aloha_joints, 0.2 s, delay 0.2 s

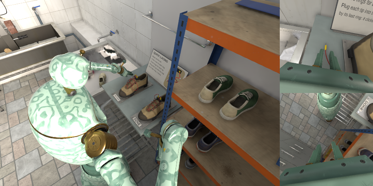R joints 121 96 -89 132 -126 150 -153, 236 -423 288, -12 12 -99, 71 71 0, 34. L joints 49 57 -64 83 45 -32 -131, 600 361 40, 76 -6 -65, -9 -100 0, 20. Torso joints 339. Base. Camera 29 -574 974, 39 54 -74, 80 -60 -2
[0.851, 0.987, -1.117, 1.442, 0.787, -0.551, -2.289, 0.18, 2.119, 1.676, -1.546, 2.309, -2.190, 2.612, -2.678, 0.31, 0.339, 0.000, 0.000, 0.000]

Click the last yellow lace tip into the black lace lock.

[0.860, 0.886, -1.096, 1.321, 0.718, -0.565, -2.238, 0.18, 2.120, 1.675, -1.548, 2.308, -2.182, 2.606, -2.674, 0.31, 0.339, 0.000, 0.000, 0.000]
